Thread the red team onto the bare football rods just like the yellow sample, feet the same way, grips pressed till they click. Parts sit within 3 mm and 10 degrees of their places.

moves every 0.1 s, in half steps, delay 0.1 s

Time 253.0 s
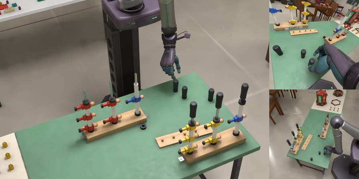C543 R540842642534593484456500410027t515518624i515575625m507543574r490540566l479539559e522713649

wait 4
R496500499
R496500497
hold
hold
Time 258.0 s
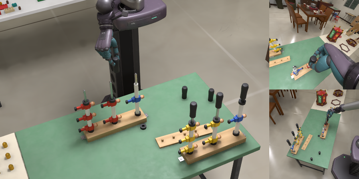C543 R466776590534593484457500410012t515528624i515566625m507545563r490542556l478541551e465674695

R435498458
R460500474
hold
hold
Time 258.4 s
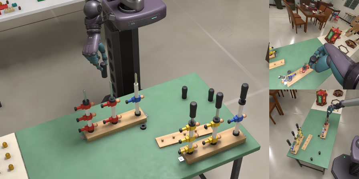C543 R455775583534593484457500410012t515528624i515566625m507545563r490542556l478541551e457678690

hold
hold
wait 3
R503498505
Rt502516496r500501499
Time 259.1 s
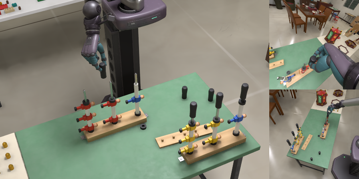C543 R455775583534593484456500410012t515528624i515566625m507545563r490542556l478541551e456678690

hold
hold
hold
R517500497
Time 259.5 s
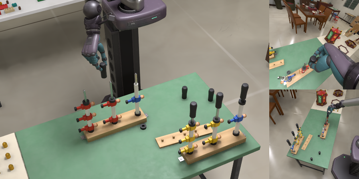C543 R455775583534593483456500410012t516529624i515566625m507545563r490543556l478541551e456678690

R532502490
R541506487
R537508488
R524512492
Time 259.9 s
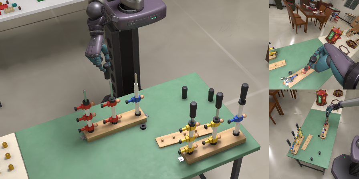C543 R460776581534593484456500410012t516529624i515566625m507545563r490543556l478541551e459678688

R511516498
R504520501
R502520502
R502522502
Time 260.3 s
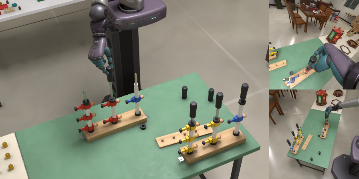C543 R462779581534593483456500410012t516529624i515566625m507545563r490543556l478541551e460678686

R500524502
R500532502
R500538502t501512496i502488497
R500534502t500504499i500496499
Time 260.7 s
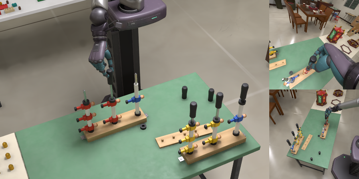C543 R462783580534593484456500410012t516529624i515566625m507545563r490543556l478541551e458680683

R500524502t500499500i500501500
Rt500497500i500503500
Rt500495500i500505500
Rt500490500i500509500m500499505r500498504l500500503
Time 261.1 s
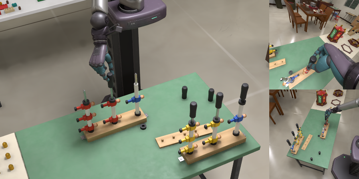C543 R462787580534593484456500410016t515526624i515569625m507545563r490543556l478541551e456681681

Rt500493500i500506500m500498507r500499503l500499503
Rm500498507r500498507l501498506
Rm499500506r500499504l500499504
R499496504m499500505l500500503
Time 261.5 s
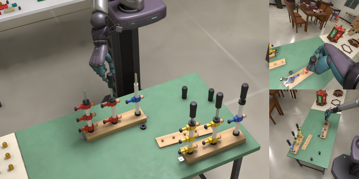C543 R462787580534593484456500410026t515518624i515575625m507543570r490541561l478540555e456681681

R499490504r500500502l500500502
R504486503m500500502r500500502
R514488502r500500502
R524492502r500500502l501500501
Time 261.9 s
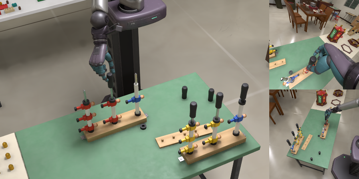C543 R462786581534593484456500410026t515518624i515575625m506543574r490540564l478540558e457681681

R532500504r500500502
R530506503
R520514504l500499501
R510520502
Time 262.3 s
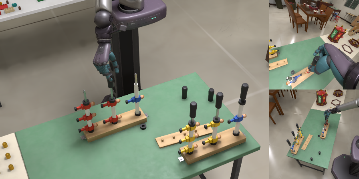C543 R466786581534593483456500410026t515518624i515575625m506543574r490540566l479540559e460680681

R504524503
R500526502
R501532504
R503536505
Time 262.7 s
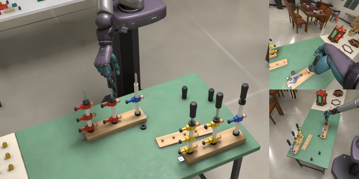C543 R467788580533593482456498410026t515518624i515575625m506543573r490540566l479539560e460681679

hold
hold
R504532509m500501504
Rm500501505
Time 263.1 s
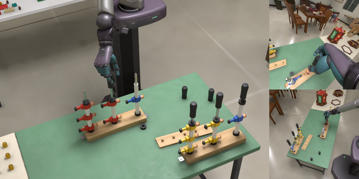C543 R466789580532593481456496410026t515518624i515575625m506543571r490540566l479539560e461681678

hold
Rm501500507
R505520507
R503506507m501501506
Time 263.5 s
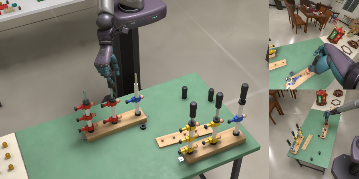C543 R467789580531593481456496410026t515518624i515575625m506543572r490540566l479539560e461681678

R503494507m500501506
R501484504m500501505
R491482503m500500504
R482484501t500503500i500497500m500500501
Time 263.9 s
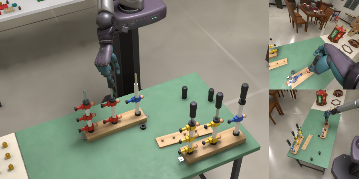C543 R467787581533593483456499410027t515518624i515575625m507544578r490540566l479539560e461680680

R473494503m500499497r500500499l500500499
R469506503t500502500i500499500m499500496r499500500l501500500
R475510504t500504500i500497500r499500500
R486510501i500497500r500500501
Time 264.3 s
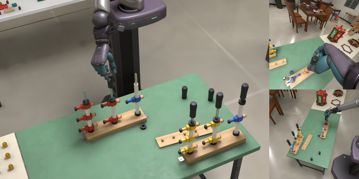C543 R463787581534593484456500410023t515521624i515573625m506544575r490540566l479539559e458681681

Rt500504500
Rt500504500i500497500
Rt500504500i500497500
Rt500504500i500497500
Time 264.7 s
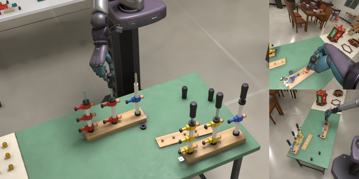C543 R462788581534593484456500410017t516525624i515570625m506544574r490540566l479539560e456682681

R499496504t500504500i500497500
R499490504t499504500i499501500
R499484504t499500500i499500500
R500480502t500503499i500496499m500500498r500500498l500501499
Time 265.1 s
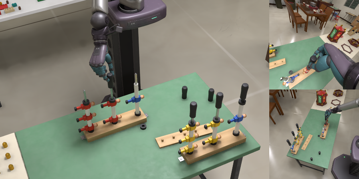C543 R462787581534593484456500410013t515529625i515570625m506544574r490540566l479539560e456681681

R500482502m500500497r500500497l500500498
Ri501494499m500500497l500500497
Rt501503499m500500497r500500497
Rm500500497l500501498
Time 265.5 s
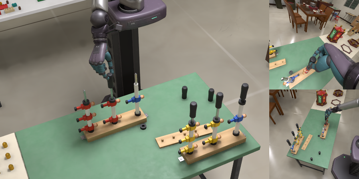C543 R462785581534593483456500410012t515529624i515568625m506544571r490540564l479539557e457681682

Ri500497500r500501498
Rr500501498l500501498
hold
Ri500496499m500500499
Rt500502500i500497499
R500496502t500501500i500499500m500500501r500500501l500500501
Rt500498500i500502500m500500501
Rt500496500i500504500
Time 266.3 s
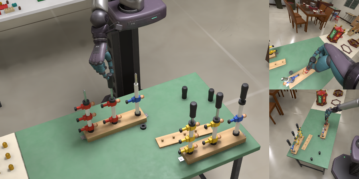C543 R462785581534593484456500410012t515529624i515568625m506544568r490541561l478540555e457680682

Rt500491500i500508500m500500501
Rt500491500i500505500m500500502r500500502l500500502
Ri500503500m500499503l501499503
Rm500500504r500500502
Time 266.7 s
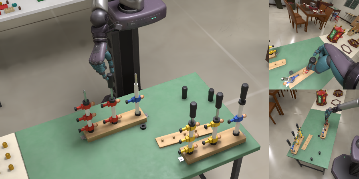C543 R462785581534593483456500410023t515522624i515575626m506544570r490541562l478540556e457680682

R500496502t500498500r500500502l501499502
R502470502r500500502
R505440505m500500501
R536444525500494500500
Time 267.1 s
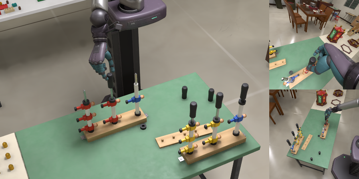C543 R462784581534593484456500410026t515518624i515576625m506544574r490541565l479539559e458680683

R578476551500484500500
R613516573500478500500
R629542582500474500500
R635554585500472500500
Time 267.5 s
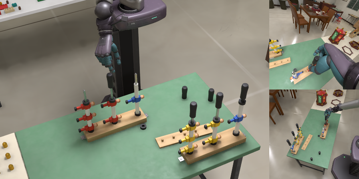C543 R471778587535593486462500407026t515518624i515576625m506543574r490541565l479539559e462676690

R639558586500472500500
R638560588500472500500
R638560588500472500500
R638560588500472500500
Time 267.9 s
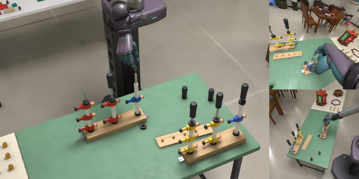C543 R493787600536593491476500403026t515518624i515576625m506543574r490541565l479539559e464676690

R638560588500472500500
R638562588500474498500
R637562588500474498500
R637560586500472500500
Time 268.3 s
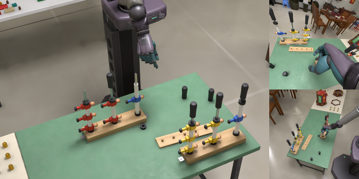C543 R516797614537593496492500400026t515518624i515576625m506543574r490541565l479539559e470677684

R637560588502472500500
R637560588502472500500
R637562588500474500500
R637560588500474500500
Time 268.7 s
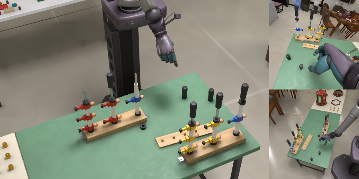C543 R538807628537593503507500400026t515518624i515576625m506543574r490541565l479539559e480681671

R637560588500472500500
R637560588500472500500
R637560588500472500500
R637560588500472500500
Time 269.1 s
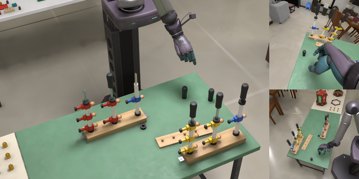C543 R561817642536593508522500402026t515518624i515576625m506543574r490541565l479539559e497690660

R637560588500472498500e619580471
R637560588500474498500e617582481
R637560588500474498500e615582494
R635558585500474500500e612580508
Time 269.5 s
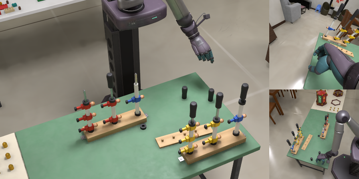C543 R583827656535593514537500407026t515518624i515576625m506543574r490541565l479539559e517702654

R631558585500474500500
R618552576500476500500
R602544565500480498500
R576532550498484498500
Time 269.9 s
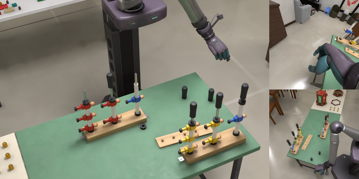C543 R605837669532593519550501413026t515518624i515576625m506543574r490541565l479539559e534715656

R552522536
R529512521500494500500
hold
hold
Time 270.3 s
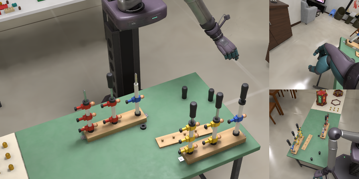C543 R615842676531593521556500417026t515518624i515576625m506543574r490541565l479539559e542721660

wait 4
R496498499
hold
hold
hold
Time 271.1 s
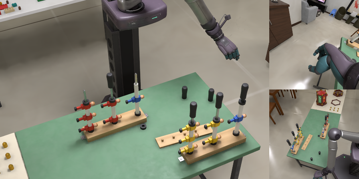C543 R616842676531593521556501417026t515518624i515576625m506543574r490541565l479539559e543721660

hold
B503495500
B508487500
B515475500
R494496497500500498500 B522465499
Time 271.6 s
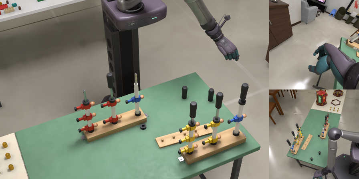C543 R615842675530593521556500417026t515518624i515576625m506543574r490541565l479539559e541721658

B527456499
B530450500
B532446500
B534445500
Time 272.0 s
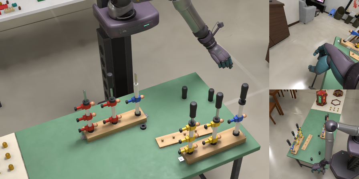C543 R602842657531593521556500417026t515518624i515576625m506543574r490541565l479539559e529721640

B533447499
B531450499
B527455499
B523463500
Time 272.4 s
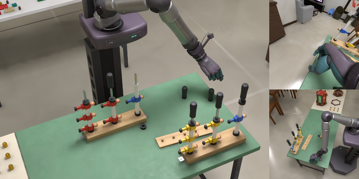C543 R587842634531593521556500417026t515518624i515576625m506543574r490541565l479539559e514721618

B517473500
B510483500
hold
hold
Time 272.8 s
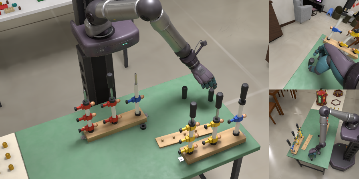C543 R578841622531593521556500417026t515518624i515576625m506543574r490541565l479539559e505721606

R500500502
hold
hold
hold
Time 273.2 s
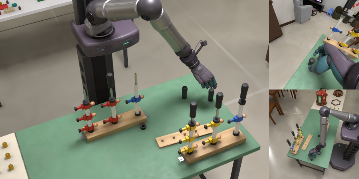C543 R579842623531593521556500417026t515518624i515576625m506543574r490541565l479539559e505721606

hold
hold
hold
hold
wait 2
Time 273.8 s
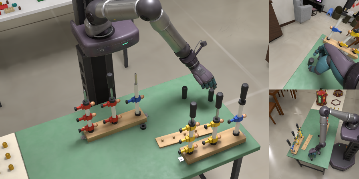C543 R579842622531593521556500417026t515518624i515576625m506543574r490541565l479539559e505721606

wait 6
R503502496
R508508491
R510518490
R508530491
R505544495
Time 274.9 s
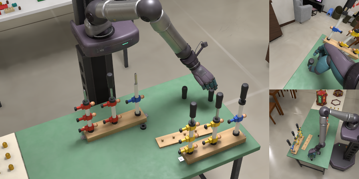C543 R580843621531593521556500417026t515518624i515576625m506543574r490541565l479539559e506722605

R500552498t500504500i500495500
R498546500
R498530500t500504500i500495500
R498514500t500504500i500495500
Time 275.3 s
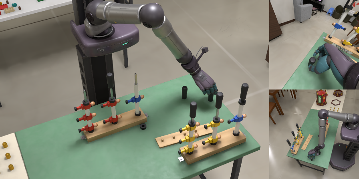C543 R580851620531593521556500417022t515521624i515572626m506543574r490541565l479539559e508729604

Ri500495500
Rt500503500i500495500
Rt500503500i500494500
Rt500503500i500494500
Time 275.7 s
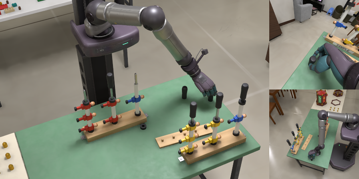C543 R581853620531593521556500417016t515524624i515567626m506543574r490541565l479539559e509731604

Rt500499500i500498499
Rt500506499i501493498m500500499
Rt501513497i502488496m500500497r500500497l500500498
Rt501518495i502484495l501500497
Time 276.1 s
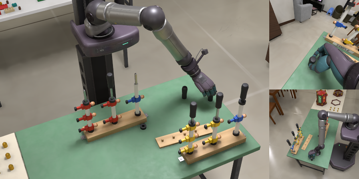C543 R581853620531593521556500417015t515524624i515564625m506544574r490541565l479539559e508731603

Rm500500497
R496480501t501517496i502484495m500500497r500500497l501501497
R494450499500498500500t502517496m500500497
R483412491m500500497r500500497l500500498
